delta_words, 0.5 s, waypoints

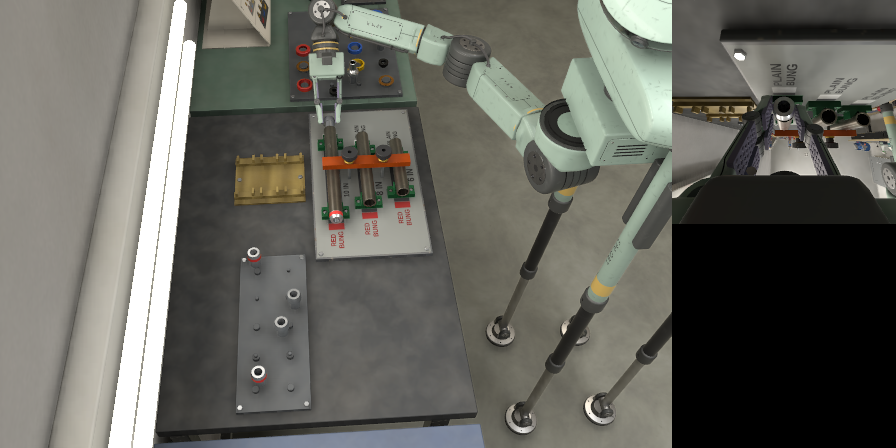R -24 1118 1166, 4 67 -74, 100 0 5, 28. Base. Camera 1165, -1 80 60, 100 1 0

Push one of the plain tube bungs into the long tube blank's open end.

R right 1 up 1 near 24 tipnear 1 close 28 B500500500
